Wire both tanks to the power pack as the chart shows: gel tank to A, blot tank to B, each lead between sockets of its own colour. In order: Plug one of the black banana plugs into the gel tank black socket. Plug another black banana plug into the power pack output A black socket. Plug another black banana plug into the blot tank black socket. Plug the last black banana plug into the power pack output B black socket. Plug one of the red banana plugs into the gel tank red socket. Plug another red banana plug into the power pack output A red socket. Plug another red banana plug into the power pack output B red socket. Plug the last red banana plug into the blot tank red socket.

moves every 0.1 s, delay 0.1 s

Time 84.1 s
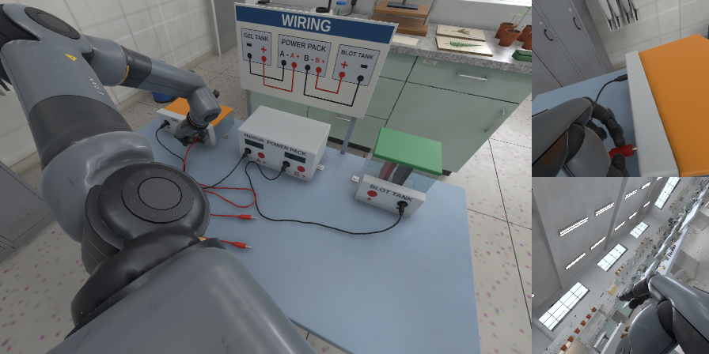C549 R595500298508487599599487491096t517487622i529606623m506607625r482607621e607515178 L438633408509596526599494487000t516465607i525443608m506455564r487458557e427532331 E549549

L509499509504495498500t505488495i499514491
R502501501 L510499510t506487494i499515490
L509500508501499500500t506485493i499517488
L509500508500499500500
L510500509
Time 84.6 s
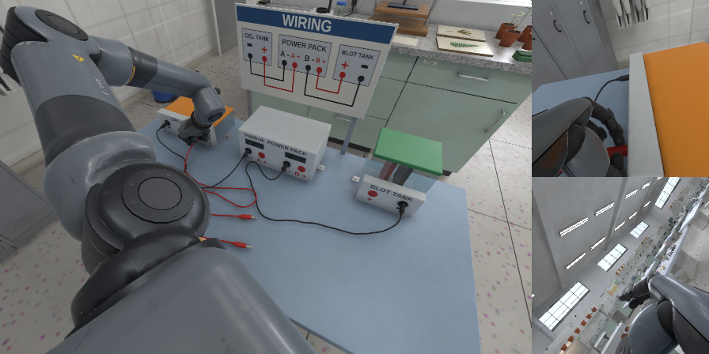C549 R595500298508487599599487491096t517487622i529606623m506607625r482607621e607515177 L440633410509594532600493495000t515464606i525443608m506455564r486457556e428533333 E549549

L510500509i499517488
Lt506486493i499516490
hold
hold
L510501507502500499500
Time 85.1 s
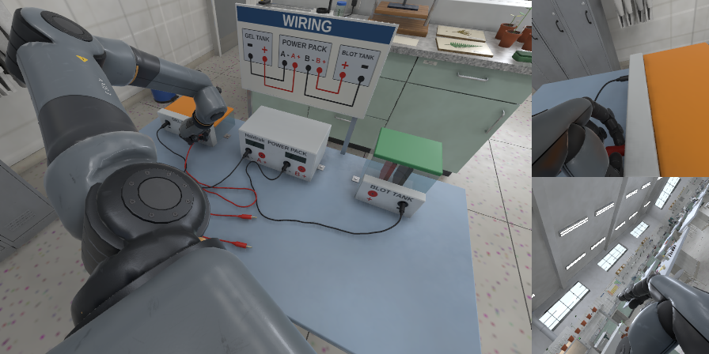C549 R595500298508487599599487491096t517487622i529606623m506607625r482607621e607515178 L441633411508594532600493496000t513462606i525443609m506455564r486457556e429533334 E549549

L511501507503499498500
L511500508503498498500
L510499509503497498500
L509500509
L508501510
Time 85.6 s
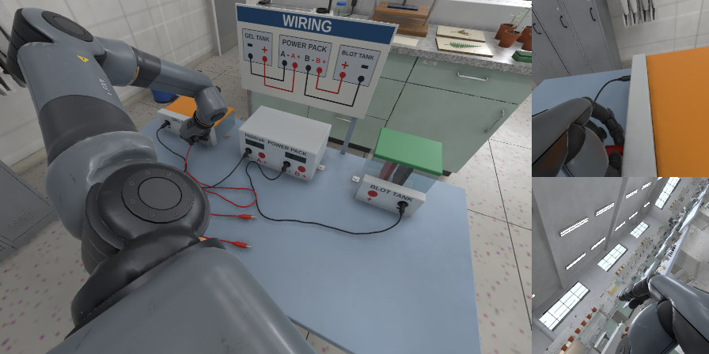C549 R595500298508487599599487491096t517487622i529606623m506607625r482607621e607515178 L441633412508593536600491501000t512461606i525442609m506455564r486457556e430533334 E549549

L507502507499501500500t508486492i499519488
L508502507499500500500
R501501504 L509502507499500500500
L509501507
hold
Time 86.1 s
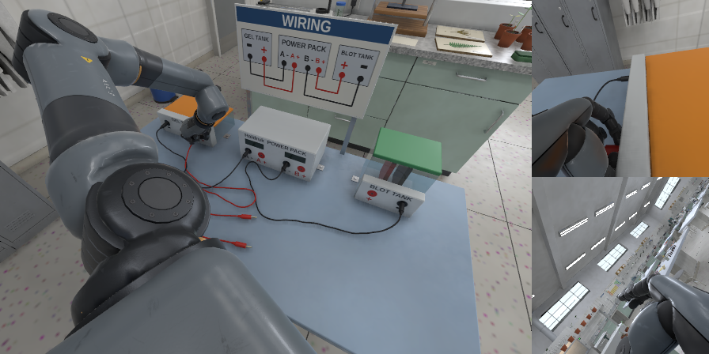C549 R595500298508487599599487491096t517487622i529606623m506607625r482607621e607515178 L441633413507593535600492501000t512461605i525442609m506455564r486457556e430534335 E549549

hold
L506501503t506489495i499515492
L503500500t502496499i500505498
L503500499t500501500i500499500
L503500499t500502500
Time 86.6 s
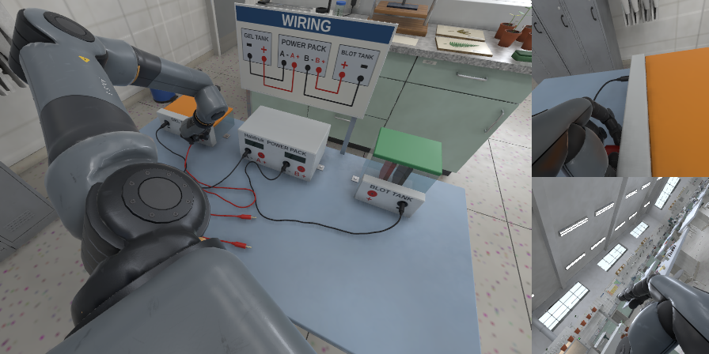C549 R595500298508487599599487491096t517487622i529606623m506607625r482607621e607515177 L441633412508593535600491501000t512461606i525442609m506455564r486457556e429533333 E549549

L503499498t500503500i500499500
R500500501 L500497497t500504500i500499499
L497489492501498500500t500508501i500496499m500500502r500501502
L493481486503495500500t503511502i501493499m500501505r500501505
L488477481504490500500t504508501m500502507r500501505
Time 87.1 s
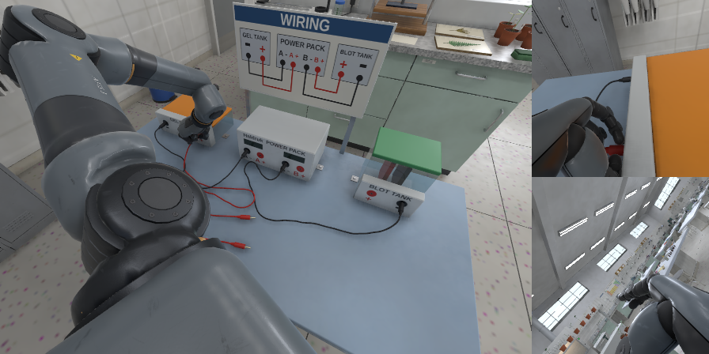C549 R595500298508487599599487491096t517487622i529606623m506607625r482607621e607514177 L440630410508593536600491502002t512465606i525438609m506455564r486457556e427532331 E549549

L485479479503485500500t504505501i500498500m500501507r500501505
L486483480501483500500m500500506r500501505
L487487482499482500500t502501501r500501504
L487488483499481500500r500501504
L488489483499482500500t501500500m500500501e494500494
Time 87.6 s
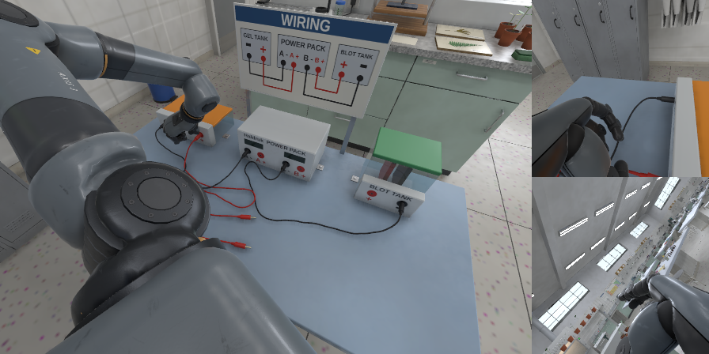C549 R595500298508487599599487491096t517487622i529606623m506607625r482607621e607514178 L432620400497591540596491528012t516474607i526433609m506456574r487459565e421527324 E549549

R500500498 L488491483499482500500
L487493483500482500500
R500500500 L486496483499482500500
L487499483499482500500
L487502483499482500500
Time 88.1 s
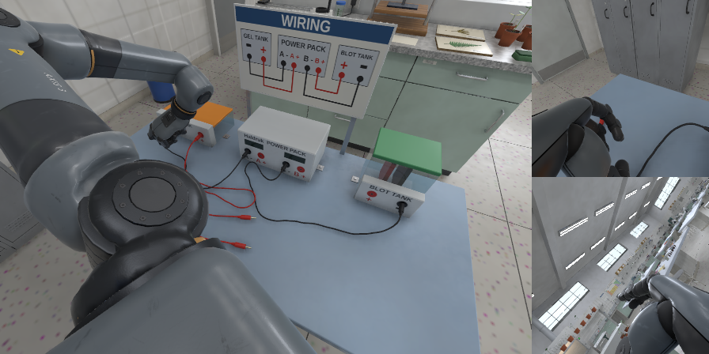C549 R595500298508487599599487491096t517487622i529606623m506607625r482607621e607515177 L425616390484592537581491558012t517474608i526433609m506456575r487460567e419527321 E549549

L486503483500482500500
L486505483500482500500
L486507483499482500500
L487508483499482500500
L487510483499483500500
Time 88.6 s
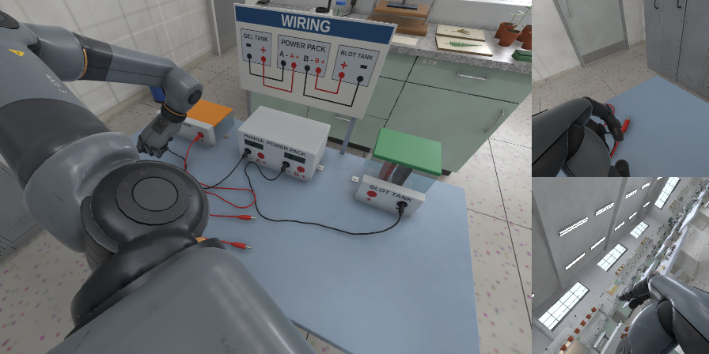C549 R595500298508487599599487491096t517487622i529606623m506607625r482607621e607515177 L417618380473592529556491582012t517474608i526433609m506456575r487460567e418527320 E549549

L487511483500483500500
L486512483500482500500
L486513483499482499500
L487514483499482499500
L487514483500482500500
